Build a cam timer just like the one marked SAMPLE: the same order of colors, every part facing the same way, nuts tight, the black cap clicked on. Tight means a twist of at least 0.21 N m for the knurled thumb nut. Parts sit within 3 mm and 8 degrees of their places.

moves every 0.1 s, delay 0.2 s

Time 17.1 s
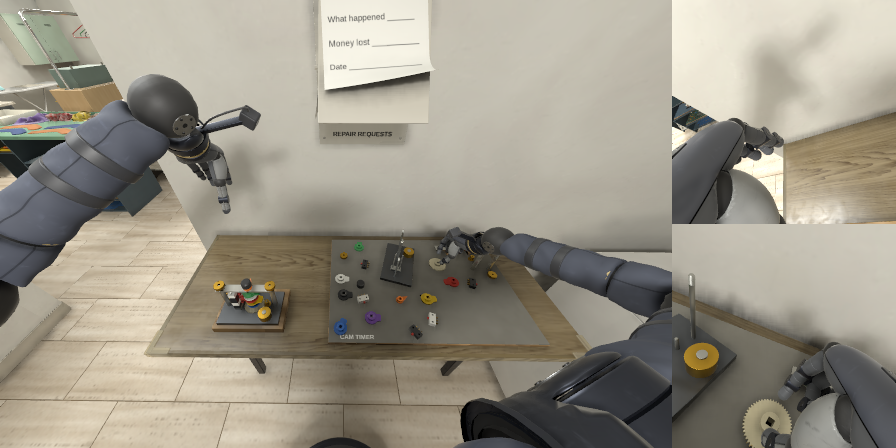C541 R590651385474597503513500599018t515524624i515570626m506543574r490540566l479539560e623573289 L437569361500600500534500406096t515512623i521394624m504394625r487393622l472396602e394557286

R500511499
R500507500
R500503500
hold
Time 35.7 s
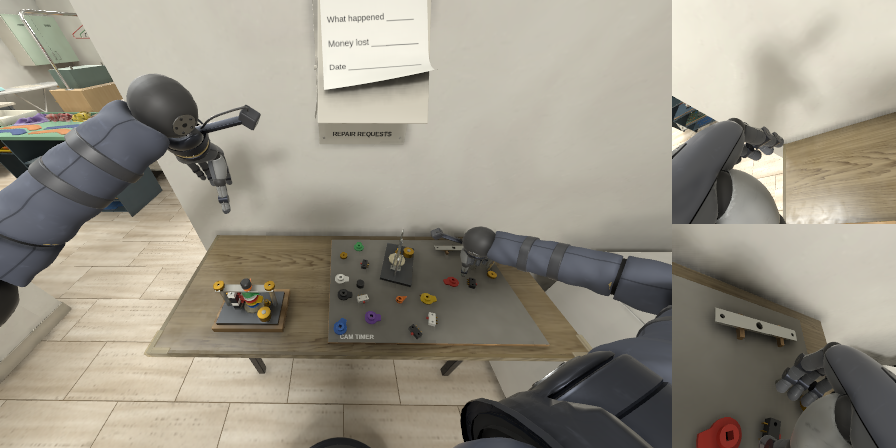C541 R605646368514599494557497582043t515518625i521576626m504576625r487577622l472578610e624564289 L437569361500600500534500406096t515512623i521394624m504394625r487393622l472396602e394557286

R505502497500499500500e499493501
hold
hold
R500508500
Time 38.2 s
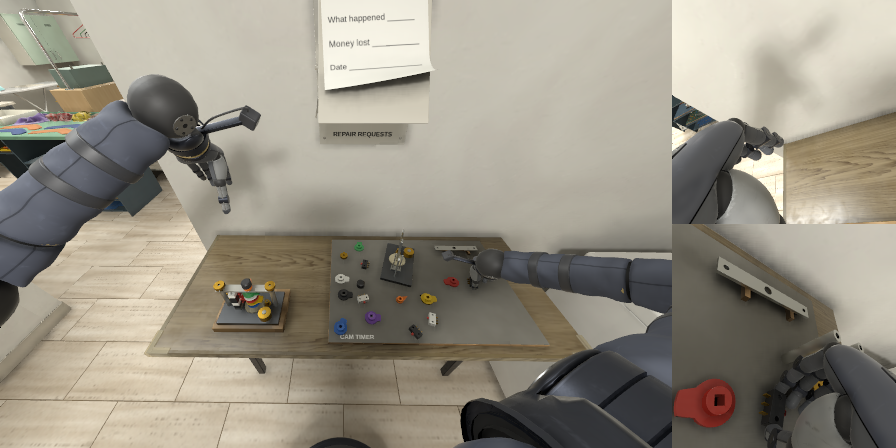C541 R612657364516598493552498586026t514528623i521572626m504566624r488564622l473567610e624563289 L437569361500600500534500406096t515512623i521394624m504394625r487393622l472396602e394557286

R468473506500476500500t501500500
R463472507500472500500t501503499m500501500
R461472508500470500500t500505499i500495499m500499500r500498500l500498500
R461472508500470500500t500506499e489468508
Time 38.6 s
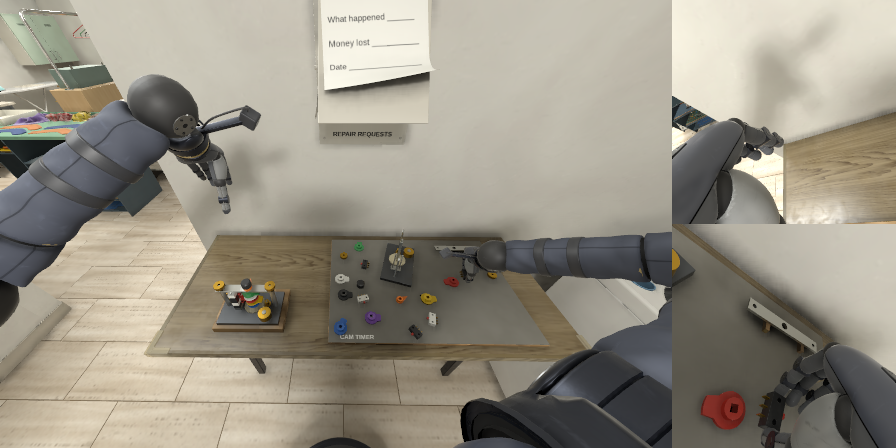C541 R602647366518598498526498596030t515524624i521570626m504569625r488564622l473567610e623550292 L437569361500600500534500406096t515512623i521394624m504394625r487393622l472396602e394557286

R462472508500470501500t500508499i500494499m500498500e486466509
R462473508499470501500t501508499
R461475508500470501500i500493499
R461479508500470501500
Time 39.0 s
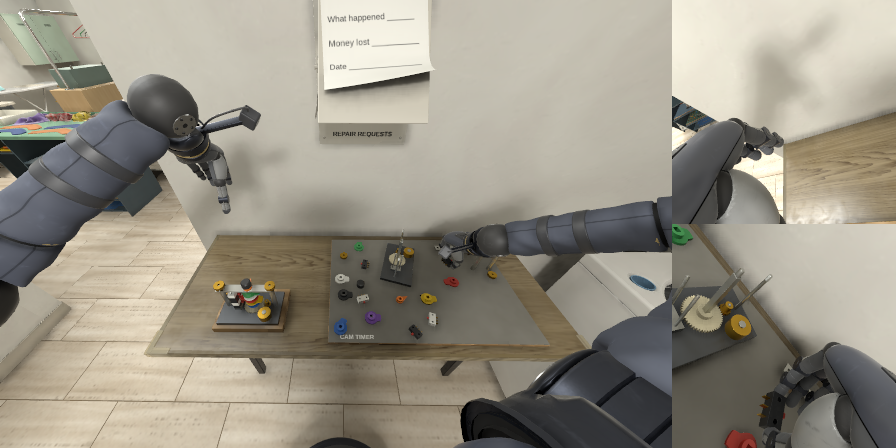C541 R584635370517598505480498598028t515525624i521570626m504567625r488562622l473565610e618535295 L437569361500600500534500406096t515512623i521394624m504394625r487393622l472396602e394557286

R462484509500470500500t501505499i499494499
R462490509500470500500t501503499m500501500
R462496509500470501500t501502500i500495499
R462499509500470501500
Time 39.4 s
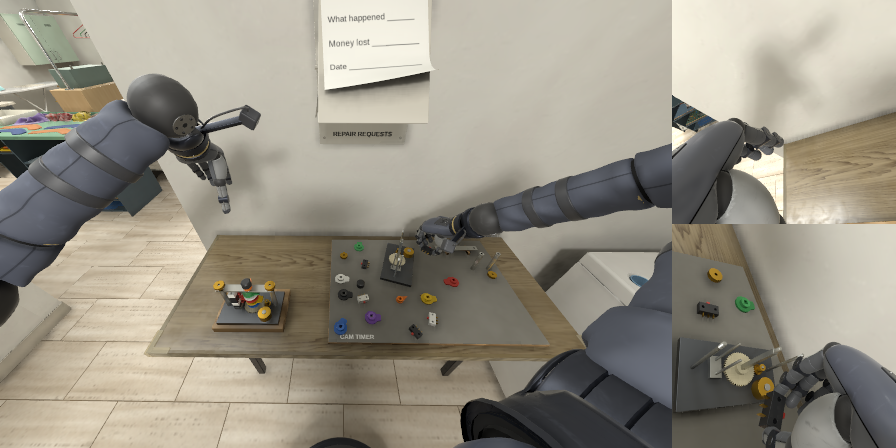C541 R567627374513598512438499579028t515526624i521570626m504567625r488562622l473565610e607522303 L437569361500600500534500406096t515512623i521394624m504394625r487393622l472396602e394557286

R468507507500475501500t501502500i500497499
R480519505500484501500
R491521503500492501500
hold
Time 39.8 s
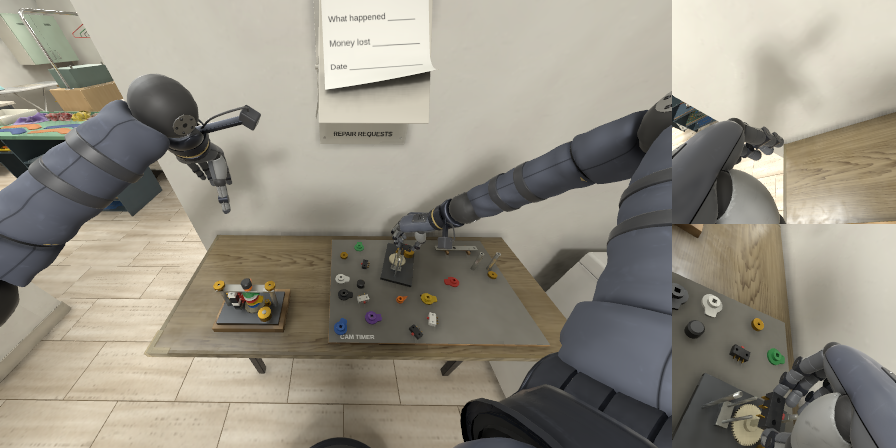C541 R552629377507598516412499548030t515524625i521569626m504568625r488562622l473565610e595519315 L437569361500600500534500406096t515512623i521394624m504394625r487393622l472396602e394557286

hold
R500499499t500503499
hold
hold
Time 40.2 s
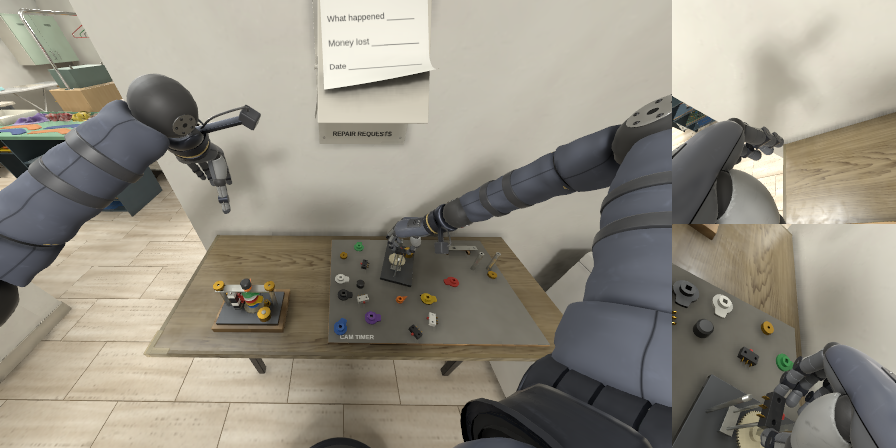C541 R550633378506599516410498544030t516524625i521569625m504568625r488562622l473565610e594524318 L437569361500600500534500406096t515512623i521394624m504394625r487393622l472396602e394557286

R500501502499499501500t500506499i500496500
R500502502
R500505501499499501500
R500507499i500495499
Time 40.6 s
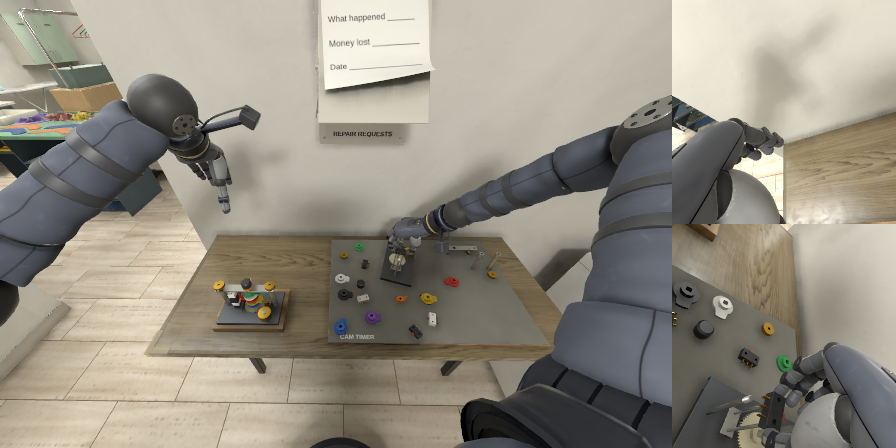C541 R550633378505599516410498543029t515525624i521570626m504568625r488562622l473565610e594525318 L437569361500600500534500406096t515512623i521394624m504394625r487393622l472396602e394557286

R500507500
R500505500t501503500
Ri499496499
Rt501502499i499497499
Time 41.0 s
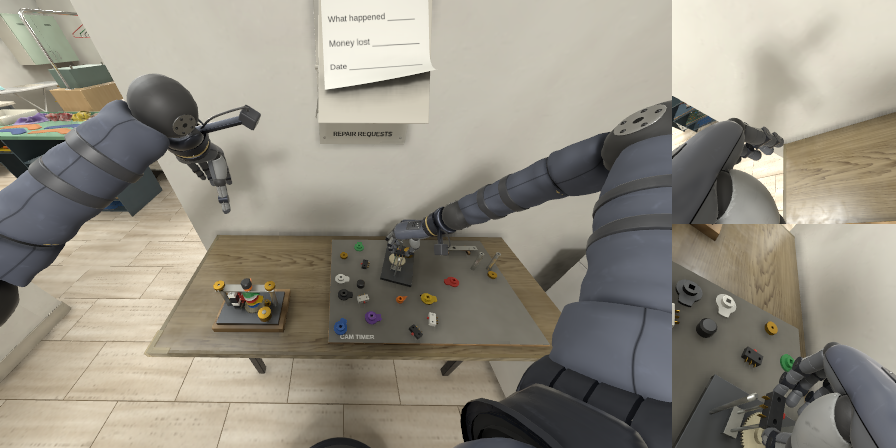C541 R550636378504599515410497543029t515525624i521570626m504568625r488562622l473565610e594527319 L437569361500600500534500406096t515512623i521394624m504394625r487393622l472396602e394557286

Rt501502499
hold
Rt501506499
R500501500i500496499
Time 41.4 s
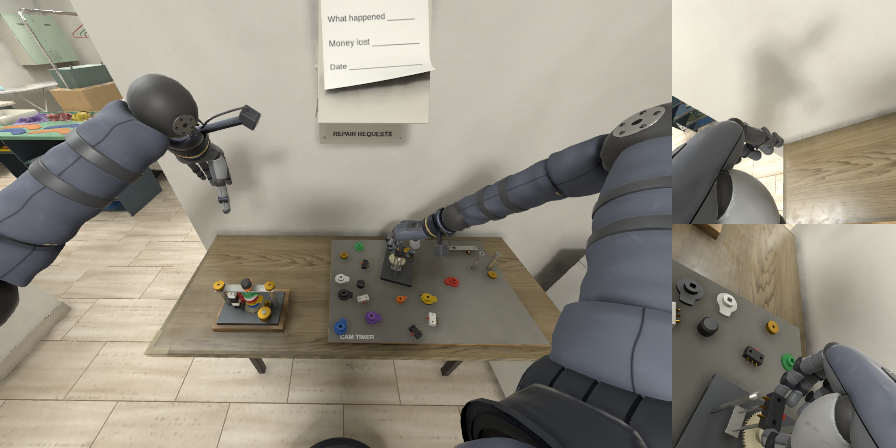C541 R550636378504599515410497543030t515523624i521569626m504568625r488562622l473565610e594528319 L437569361500600500534500406096t515512623i521394624m504394625r487393622l472396602e394557286

R500508500
R500515500
R500520500
R500522500
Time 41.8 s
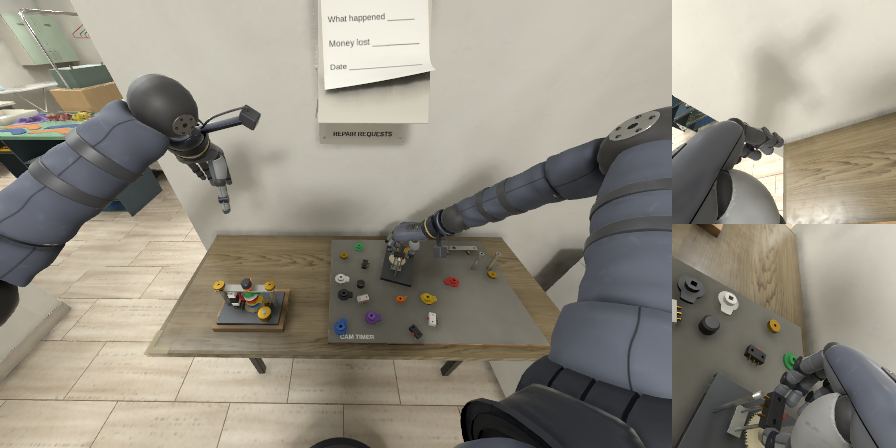C541 R550639378504599515410497543029t515524624i521570626m504568625r488562622l473565610e594529320 L437569361500600500534500406096t515512623i521394624m504394625r487393622l472396602e394557286

R500522500
R500520500
R500514499
R500508499
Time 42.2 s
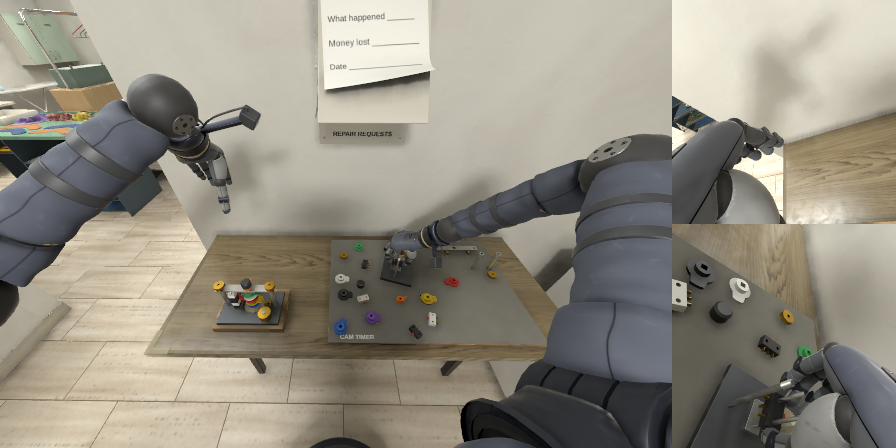C541 R550648378504599515410497543029t515525624i521570626m504568625r488562622l473565610e596537322 L437569361500600500534500406096t515512623i521394624m504394625r487393622l472396602e394557286

R500504500
hold
hold
hold
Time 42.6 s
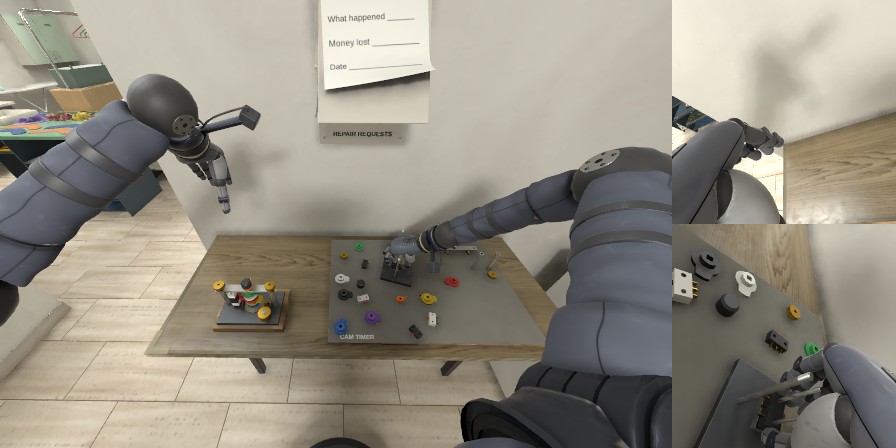C541 R550652378504599515410497543029t515525624i521570626m504568625r488562622l473565610e597542323 L437569361500600500534500406096t515512623i521394624m504394625r487393622l472396602e394557286

Rt500503500i500498500
Rt499500500i500499500
Rt500498500i500501500m500502500r500502500l500502500
Rt500497500i500503500m500503500r500503500l500503500
Rt501496500i500504500m500504500r500504500l500504500
Rt500498500m500504500r500506500l500506500
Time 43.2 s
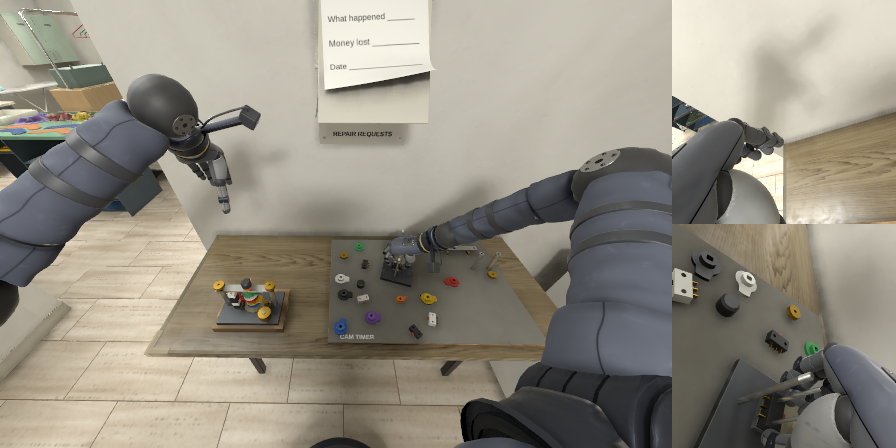C541 R550652378504599515410497543032t515523624i521571626m504569625r488563622l473566610e597542323 L437569361500600500534500406096t515512623i521394624m504394625r487393622l472396602e394557286

Rr500509500l500509500
hold
R500496500
R500490500
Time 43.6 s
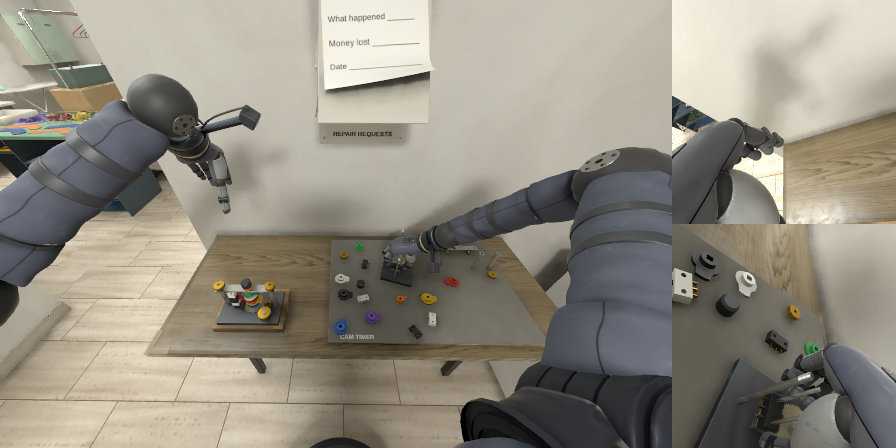C541 R550652378504599515410497543038t515520624i521574626m504573625r487572622l473575610e597542323 L437569361500600500534500406096t515512623i521394624m504394625r487393622l472396602e394557286

R500481499
R500471499
R499465500
R499464500
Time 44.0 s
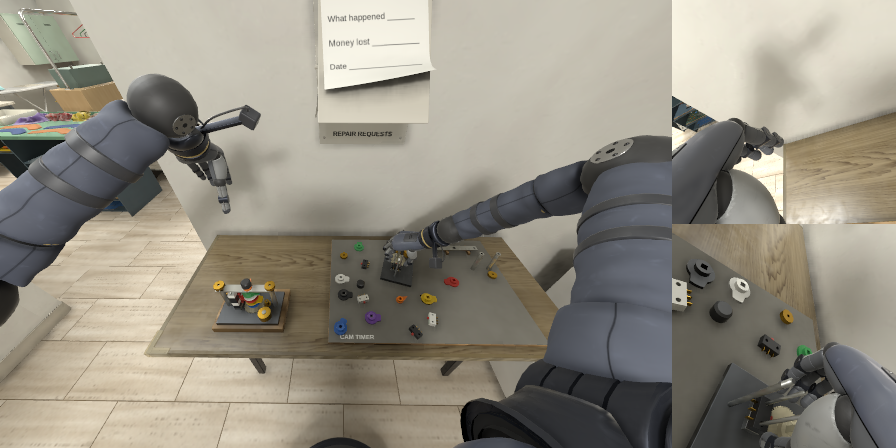C541 R550646378504599515410497543039t515520624i521574626m504573625r487574622l473577610e596538322 L437569361500600500534500406096t515512623i521394624m504394625r487393622l472396602e394557286

R500466500
R500469500
R500478500
R500491500
